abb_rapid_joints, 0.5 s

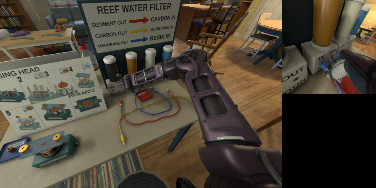R joints 101 19 -126 89 -127 67 -28, 623 -84 45, 37 25 -89, 57 -83 0, 2, tips 12 29 104, 19 51 104, 5 37 103, -8 35 47, -18 35 43. Torso joints 574. Base. Camera 128 -25 500, 68 -15 -72, -23 -97 -1
MoveAbsJ [101.2,18.7,-126.1,89.1,-126.6,67.0,-28.2], vmax, fine, tool0;
g_MoveTo 2.3;
Set_thumb [11.8,28.9,104.4];
Set_index [18.5,50.5,104.3];
Set_middle [5.1,37.0,103.0];
Set_ring [-8.5,35.3,47.2];
Set_little [-18.1,34.8,42.8];
Set_torso [573.6];
Set_base [0.0,0.0,0.0];

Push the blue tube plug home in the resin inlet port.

MoveAbsJ [101.7,19.8,-126.2,91.6,-127.8,67.5,-26.9], vmax, fine, tool0;
g_MoveTo 25.2;
Set_thumb [12.8,19.4,104.4];
Set_index [20.1,58.6,105.4];
Set_middle [5.1,59.6,105.2];
Set_ring [-8.4,34.0,52.9];
Set_little [-17.1,32.5,50.1];
Set_base [0.3,0.1,0.1];
